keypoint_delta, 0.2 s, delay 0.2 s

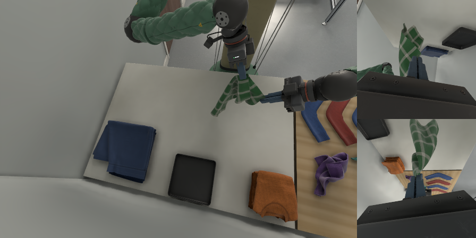R 154 506 345, 30 89 -33, 20 28 94, 2. L 248 608 298, -77 62 17, -21 0 -98, 2. Base. Camera 881, -12 93 36, 99 13 0

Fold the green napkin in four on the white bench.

R488507496523495510521491502 L506455504536535497534535488 B500500500
